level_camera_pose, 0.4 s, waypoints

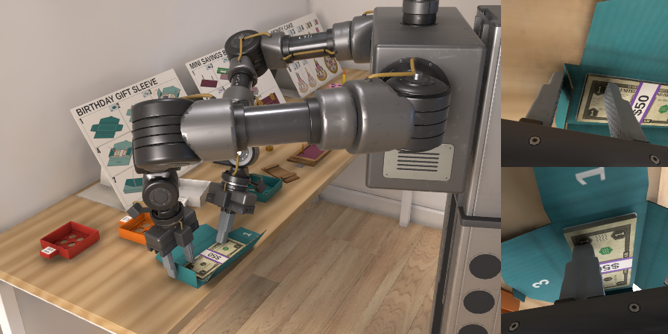R -93 714 1104, -26 90 -34, 80 0 -60, 0. L -177 711 997, 9 99 12, 61 -15 78, 45. Base. Camera 736, -2 43 90, 100 4 0
R477679526474590466580500440000 L456678499509599512561485578045 B500500500

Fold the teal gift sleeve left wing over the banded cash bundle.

R477681526474591466580500440000 L455680499511599514560483578045
